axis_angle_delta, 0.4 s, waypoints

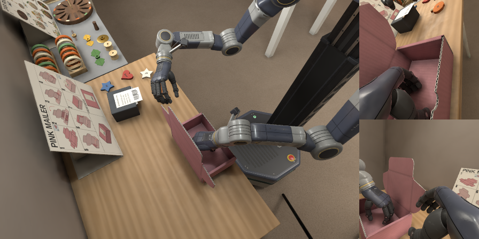R 541 -198 148, 2 71 -70, 78 43 46, 45, tips 15 17 124, 21 77 125, 4 77 125, -13 78 121, -27 80 109. L 516 0 19, -1 7 -100, -66 75 6, 45, tips 15 -16 124, 20 -76 125, 4 -77 125, -13 -78 122, -28 -80 109. Base. Camera 728 247 832, -21 -44 -87, -87 50 -5

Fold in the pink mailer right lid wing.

right position: 3.2 -2.4 -0.4; rotation: 0.63 0.65 -0.43 17.4; gripper: 4.5; thumb: 0.0 0.0 0.0; index: 0.0 0.0 0.0; middle: 0.0 0.0 0.0; ring: 0.0 0.0 0.0
left position: -0.7 0.2 -1.4; rotation: 0.60 0.79 -0.12 1.6; gripper: 4.7; thumb: 0.0 0.0 0.0; index: 0.2 -0.2 0.1; middle: 0.0 -0.1 0.1; ring: 0.0 0.0 0.0; little: 0.0 0.0 0.0
base: 0.0 0.0 0.0
